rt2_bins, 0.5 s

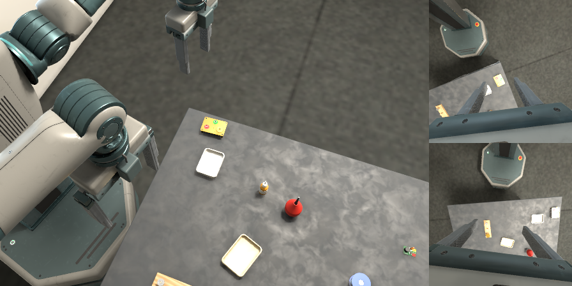R 519 46 289, 0 0 -100, 0 100 0, 128. L 409 417 251, 0 0 -100, 0 100 0, 77. Camera 802 -94 946, -27 42 -87, 84 55 0

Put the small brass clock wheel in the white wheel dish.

0 128 128 128 128 128 128 0 167 118 68 128 128 128 193
